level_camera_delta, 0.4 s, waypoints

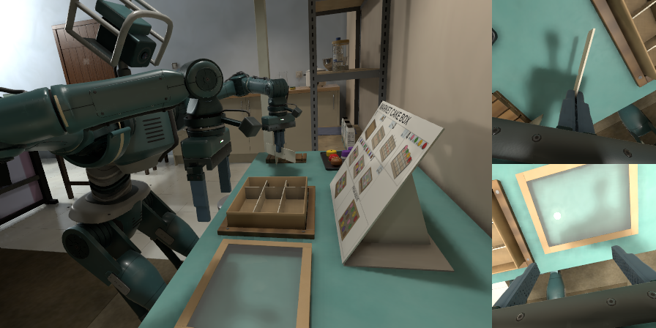R -74 210 488, 0 100 0, -23 0 -97, 110. L 97 263 1010, 0 100 0, -89 0 -46, 1. Base. Camera 373, -3 29 96, 100 9 0

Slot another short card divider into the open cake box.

R500500500 L472500372499449500499 B500500500
